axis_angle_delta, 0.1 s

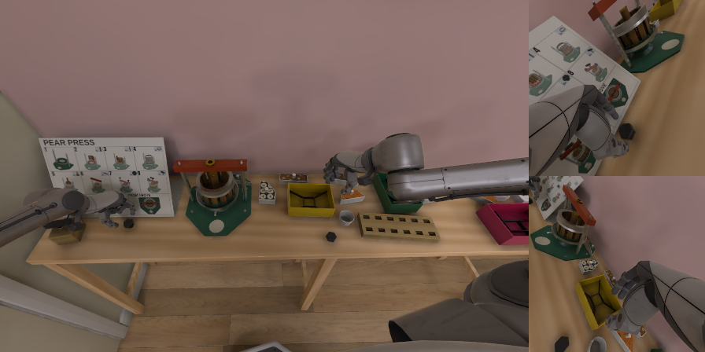R 508 -350 1057, -1 0 -100, 96 28 0, 39, tips 14 23 134, 25 78 136, 7 78 135, -11 79 131. L 674 341 894, 0 0 -100, -64 77 0, 29, tips 13 -20 134, 17 -82 135, 7 -47 80, -11 -43 72. Base. Head -15 48. Camera 132 -21 1599, 64 -17 -75, -26 -97 0

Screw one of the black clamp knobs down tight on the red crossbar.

right position: 0.0 0.0 0.0; gripper: 3.9; thumb: 0.0 0.0 0.0; index: 0.0 0.0 0.0; middle: 0.0 0.1 0.0; ring: 0.0 0.0 0.0
left position: 0.0 -0.2 -0.1; gripper: 2.9; thumb: 0.0 0.0 0.0; index: 0.0 0.0 0.0; middle: 0.1 0.0 0.0; ring: 0.0 0.0 0.0
base: 0.0 0.0 0.0
head: 0.2 0.0
